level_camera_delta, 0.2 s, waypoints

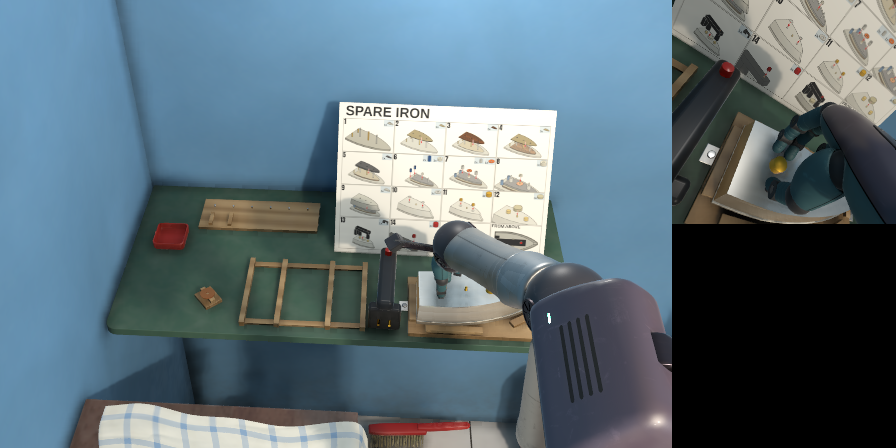R 195 1094 1037, 0 100 -1, 18 1 98, 26, tips 15 26 124, 24 67 126, 6 67 125, -10 41 66, -21 39 60. Base. Camera 2014, 0 67 74, 100 0 0

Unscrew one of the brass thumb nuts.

R501499502501555499500t500500500i500501500m500500500r500500499l500500500
